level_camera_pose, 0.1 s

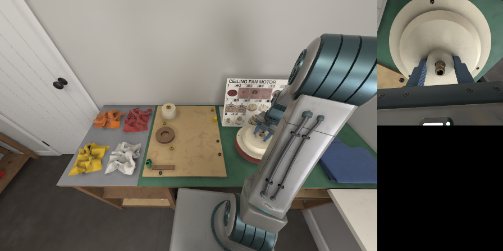R 367 575 413, 0 100 0, 60 0 -80, 47. Base. Camera 716, 0 77 64, 100 0 0
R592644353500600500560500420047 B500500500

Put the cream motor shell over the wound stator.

R592645353500600500560500420037
